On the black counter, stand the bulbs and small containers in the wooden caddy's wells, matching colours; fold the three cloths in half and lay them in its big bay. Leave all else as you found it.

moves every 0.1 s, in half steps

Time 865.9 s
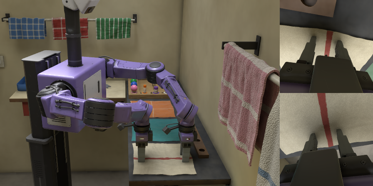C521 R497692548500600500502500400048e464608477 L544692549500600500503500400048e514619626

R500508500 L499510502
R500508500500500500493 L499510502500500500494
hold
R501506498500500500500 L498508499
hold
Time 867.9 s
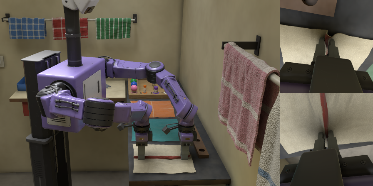C521 R497692548500600500502500400011e464608477 L544692550500600500503500400012e514619626

L501508498500500500500
hold
R501506498500500500495 L500506500
hold
hold
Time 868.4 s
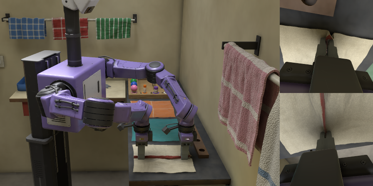C521 R497692548500600500502500400002e464608477 L544692549500600500502500400007e514619626

L500508500
hold
hold
hold
L500506500
hold
hold
L500508500
R501504498
hold
R501506498
L500506500
hold
hold
L500508500
hold
hold
hold
hold
L500506500
hold
L500508500
hold
hold
hold
L500506500
hold
L500508500
hold
hold
hold
L500506500
hold
L500508500
hold
hold
hold
L500506500
hold
L500508500
hold
hold
hold
L500506500
hold
L500508500
hold
hold
hold
L500506500
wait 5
L501502498
hold
hold
L502502501500500500495
L501500498
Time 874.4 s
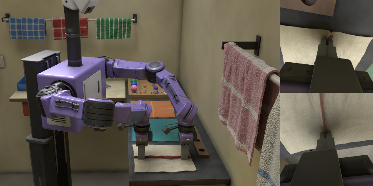C521 R497692548500600500502500400002e464608477 L544692549500600500502500400004e514618625

hold
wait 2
L502502501
L502502501500500500510
L502502501500500500504
hold
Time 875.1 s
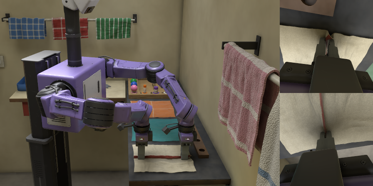C521 R497692548500600500502500400002e464608477 L544692549500600500502500400010e514618626

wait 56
L501502498
hold
hold
L503504500
hold
hold
L501502498500500500497
hold
hold
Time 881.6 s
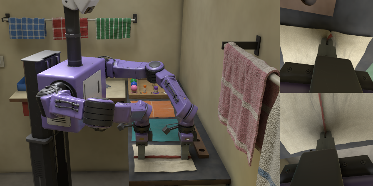C521 R497692548500600500502500400002e464608477 L544692549500600500502500400002e514618625

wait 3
R500498497 L503500500
R500490497 L503494500
R501478498 L503482500
R500464500 L502468501
R499456502 L499458502
R499454502 L499454502
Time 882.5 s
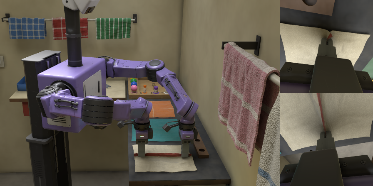C521 R498688548501600500502500400002e463605477 L544689549500600500502500400002e514616626

R499454502e491480498 L500454500
R500454500 L500454500
R498456499 L500454500e500484503
R498454499 L500454500
R499454502 L500454500
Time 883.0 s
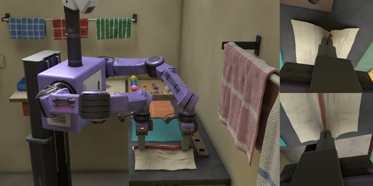C521 R497679548501600500502500400002e461601476 L544680549500600500502500400002e514611627

R499454502 L500454500
R500454500 L500454500
R500454500e490484497 L500454500
R500454500 L500454500
R500454500 L500454500
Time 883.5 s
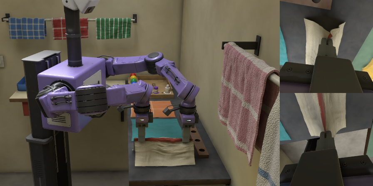C521 R497670548501600500502500400002e459597476 L544671549500600500502500400002e514607627

R500456500 L500454500
R500454500 L500454500e496484502
R499454502 L500456500
R500454500 L500454500
R500454500 L500454500
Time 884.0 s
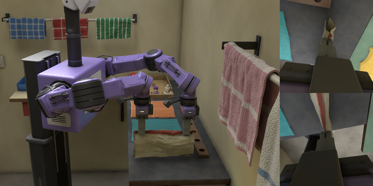C521 R497661548501600500502500400002e456592476 L544662549500600500502500400002e513603627

R500454500 L500454500
R499454502e490482503 L500454500
R499454502e492484501 L500454500
R500454500 L500456500
R500454500 L500454500
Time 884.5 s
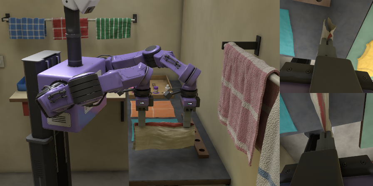C521 R497653548501600500502500400002e454588477 L544654549500600500502500400002e511598627

R500456500 L500456500e494486495
R500456500 L500454500
R499460502 L500458500
R500462500 L500462500
R497470500 L502472501
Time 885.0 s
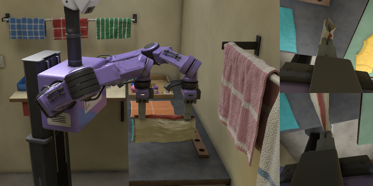C521 R498644548500600500502500400002e452584478 L544644549500600500502500400002e510595626

R498478499 L502478501
R498486499
R500494500 L500494500
L500498500
hold
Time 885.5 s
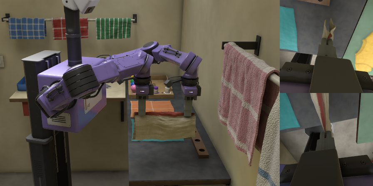C521 R497641548501600500502500400002e451583478 L544642549500600500502500400002e509594625

hold
hold
hold
L499498502
hold
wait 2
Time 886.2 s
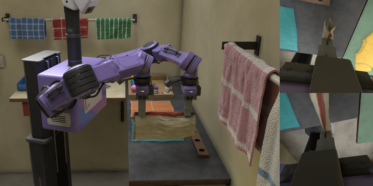C521 R497641548500600500502500400002e451583478 L544641549500600500502500400002e509594626

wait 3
B500500502
B500500507
B500500514
B500500521
B500500527
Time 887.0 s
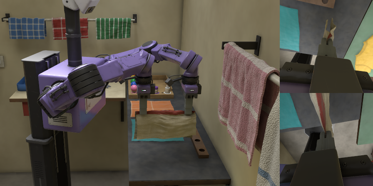C521 R499641552500600500507500400002e455583479 L545641555500600500506500400002e508594629

B500500533
B500500538
R500500503 B500500544
L500500503 B500500549
B500500555
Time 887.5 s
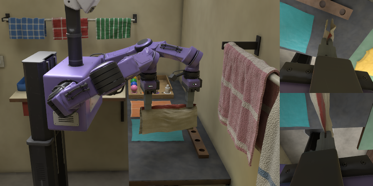C521 R504641565500600500521500402002e470583487 L550641575500600500521500402002e502594642

B500500559
B500500564
B500500568
B500500573
R499498502 B500500577
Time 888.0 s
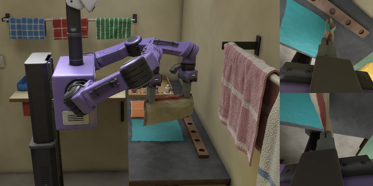C521 R508641588500600500543500410002e492583503 L550641608500600500543500410002e489594661

L500498503 B500500580
L499498502500498500500 B500500583
L499498502 B500500585
B500500588
L499500502 B500500589
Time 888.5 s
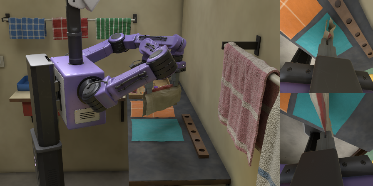C521 R505641616500600500568500427002e515583530 L539641647500600500568500427002e465593680

B500500591
B500500592
B500500594
B500500594
B500500593
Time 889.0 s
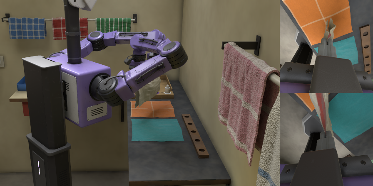C521 R493641644500600500588500452002e529583565 L515641685500600500588500453002e435593692

B500500592
B500500591
B500500590
B500500588
B500500585
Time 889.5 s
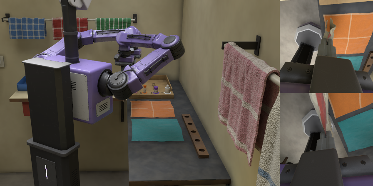C521 R472641667500600500598500482002e532583603 L481641712500600500598500482002e402593694

B500500582
B500500579
B500500577
B500500573
B500500568
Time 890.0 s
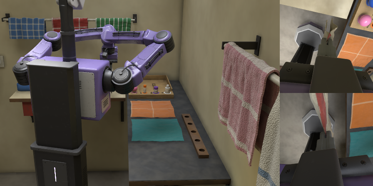C521 R450641680500600500600500509002e524583636 L446641726500600500600500509002e374593688

B500500563
R501500498 L503500500 B500500558
B500500554
B500500549
B500500543
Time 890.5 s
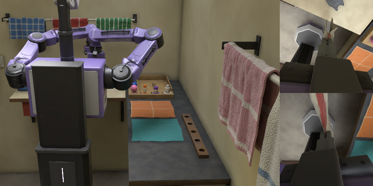C521 R432641686500600500596500528002e513583657 L420641730500600500596500528002e356594678

B500500537
L501498498 B500500531
R503500500 B500500526
L503498500 B500500519
B500500513
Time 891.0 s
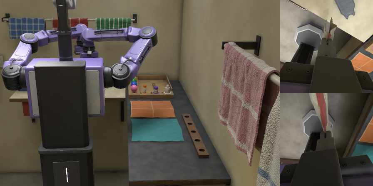C521 R424641687500600500593500536002e506583667 L407641730500600500593500537002e347593672

R503500500 L503500500500502500500 B500500507
B501500500
B504500490
B509500478
R502500501 L503500502 B514500466
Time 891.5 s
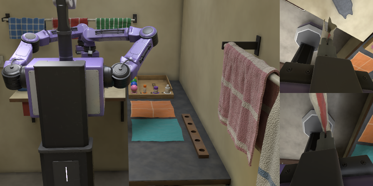C521 R426641689500600501594500534002e507583668 L410641732500600500594500534002e349593674

B518499456
L505502504 B522499446
R503500500 B525499438
B528498431
B531498424
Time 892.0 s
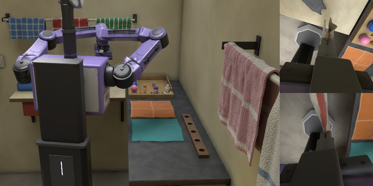C521 R446641696500600500599500514002e519583659 L440641742500600500599500513002e366594696

R503500500 L503500500 B534498420
B535497417
B535497413
B535497413
R501498496500502500500 L502498497 B535497416
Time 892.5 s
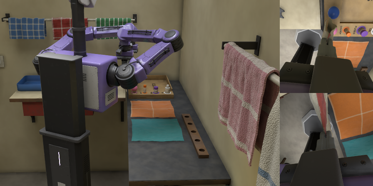C521 R476641699500600500599500484002e535583642 L484641745500600500599500484002e399594722

B535497417
B533497421
B531498427
B528498433
B525498441
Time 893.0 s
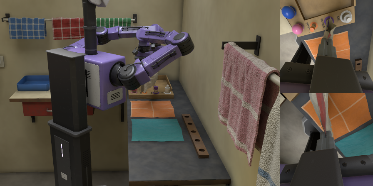C521 R503641694500600500591500458002e545583624 L522641736500600500591500459002e435594737

L497498500 B521499448
R497500500 B517499459
L496498502 B513499469
B509499479
L496498502 B504499490
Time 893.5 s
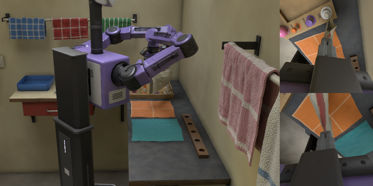C521 R514641690500600500585500448002e548583614 L538641730500600500586500448002e454593741

R497498500500498500500 L496500502
hold
hold
hold
hold
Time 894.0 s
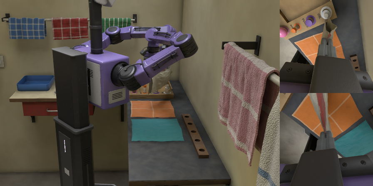C521 R514641690500600500586500449002e548583613 L538641730500600500586500448002e455593741

B500500500
hold
hold
hold
hold
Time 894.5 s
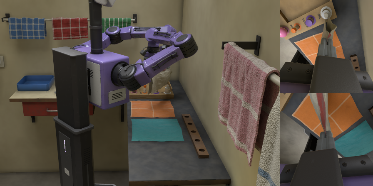C521 R514641690500600500586500448002e548583613 L538641730500600500586500448002e455593741

hold
hold
hold
hold
hold
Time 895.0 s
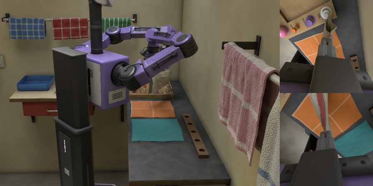C521 R514641690500600500586500448002e548583613 L538641730500600500586500448002e455593741

hold
R501500506500498500500 L500498507501498498500
R505498511501496498500 L499498514501496498500
R509498522501494496500 L499496529501492496500
R514496532502490494500 L498496540502490494500
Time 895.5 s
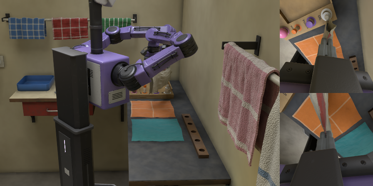C521 R514641692501600501587499450002e548583614 L538641732501600500587499450002e454593742

R516496542502488491500 L497494552503488492500
R519496549503484492500 L497494558504486491500
R521496550504484491500e496506539 L498492563504484491500
R522494551504482491500e497508538 L497492565504482491500
R524494552504484491500e496510539 L497492565504482491500
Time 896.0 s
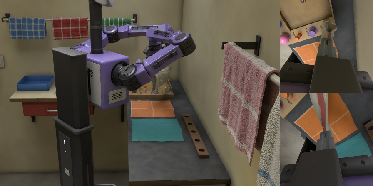C521 R518640701507600503591495460002e547583621 L537640744507600503591495459002e450593746

R523494554504482491500 L497494565504482491500
R521494555504482491500 L497494565504482491500
R521494555505482489500 L497494565505482489500e480504520
R523494554505482489500 L497494562505482489500e483506520
R523494554507482490500 L496494564505482489500
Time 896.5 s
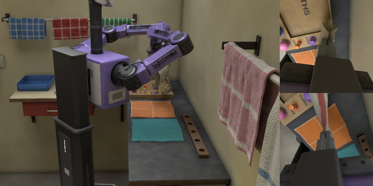C521 R523639712512599507595490470002e545584629 L537639756513599507595490470002e447593749

R523494557506482492500 L496494564506482492500
R522496558506484492500e494516538 L497494565506482492500
R523496559506484492500e493518540 L499496566506484492500
R522498561506484492500e493520540 L500500567506484492500
R523500564507484490500e490520540 L499502569506484492500
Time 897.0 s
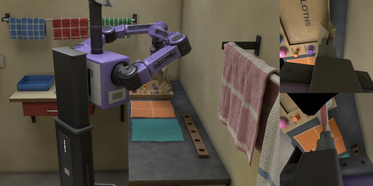C521 R528638723516598512597486481002e544587636 L537638769517598512597486481002e444594752

R522502565507486490500e488520543 L500500572506484492500
R520502567506486492500 L500500572508486493500
R520502567506486492500 L501502570508486493500
R520500567508486493500 L499502569508486493500
R520502567508484493500 L499502569508484493500
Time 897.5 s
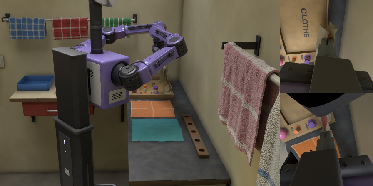C521 R532638736520596517598481490002e541591645 L537638782520596518598482490002e445595752

R520502567508484493500 L499502569507484490500
R522502565508484493500e482526541 L501502570509484492500
R523502567509486492500e481530543 L501502570509486492500
R522502568509486492500 L501502570508486493500
R522504565508486493500 L500506567508486493500
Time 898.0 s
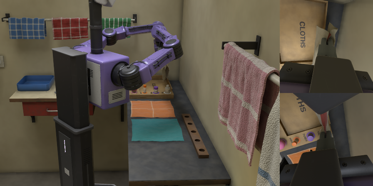C521 R536639749523595524597477498002e537596653 L537639796523594524597477499002e446598752

R519510561508486493500 L499510562506486495500
R515520551506488495500 L499522552506488495500
R513534539505490496500 L500536540505490496500
R508552526 L501552526
R505564514e506534505 L501564516
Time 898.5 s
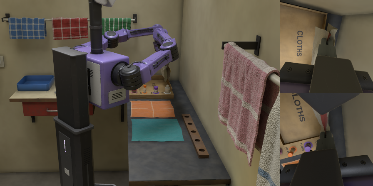C521 R539645758523593528597475504002e533600659 L537645804524593529596474505002e449602751

R501572506e512534501 L500570507e490530517
R500568500501500498500e513532499 L500568503
R501556498 L500556500
R501542498 L500542500
R500526497
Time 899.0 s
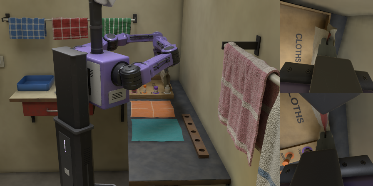C521 R539656759524593529596474505002e535606660 L537656805524593529596474505002e448607754

L500512500
hold
hold
hold
hold
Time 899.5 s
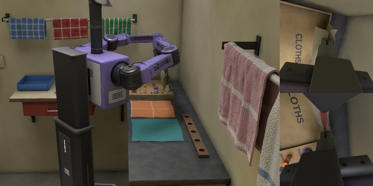C521 R539657758524593529596474504002e535607659 L537657805524593529596474505002e448607754

hold
hold
hold
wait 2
R498502499 L497502500
R496506499 L493506500
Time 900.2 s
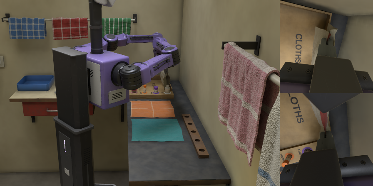C521 R539657758524593529596474504002e535607659 L537657805524593529596474505002e448607754

R492512501 L490512500
R486518502 L484518501
R482522501499498502500 L480524500
R477526501500498503500 L477526501502498501500
R476526499 L474526498500498503500
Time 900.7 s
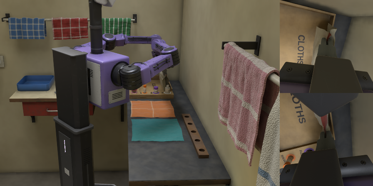C521 R537661759523593528597474505002e535608660 L534661805524593529596474505002e443607757

R473526500500500503500 L474526498
R472526497499500504500 L472526497499500504500
R472526497499500504500e500516503 L471526499499500504500
R471526499499500504500 L471526499499500504500
R471524499501500506500 L473524500499500504500
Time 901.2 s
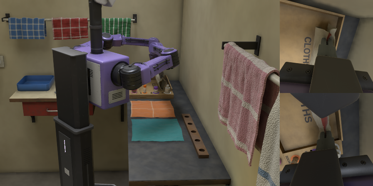C521 R531666759521594528597477505002e535610661 L529666805521593529597477505002e439606760

R471524499501500506500 L473524500501500506500
R472524497501500506500 L471524499501500506500e481508513
R472524497499500504500 L471526499501500506500
R472526497499500504500 L472526497499500504500
R471526499499500504500 L473526500499500504500
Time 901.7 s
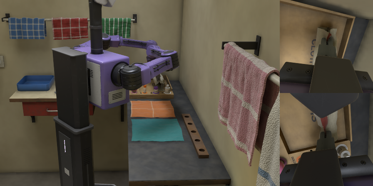C521 R526671759518594529598480505002e534612661 L523671804518594529598480505002e434607762

R471526499499500504500 L473526500499500504500
R473524500499500504500 L471526499499500504500
R474524498499500504500 L471524499499500504500
R474524498499500504500 L471524499499500504500
R472524497499500504500 L473524500499500504500
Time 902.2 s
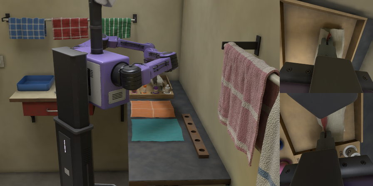C521 R521676758515595528598483505002e533614662 L518676804515595529598483505002e431608764

R471526499501498506500 L473526500501500506500
R471526499501498506500 L474526498501500506500
R471526499e498518503 L471526499
R472524497499500504500 L471524499499498504500
R472524497499500504500 L471524499499500504500
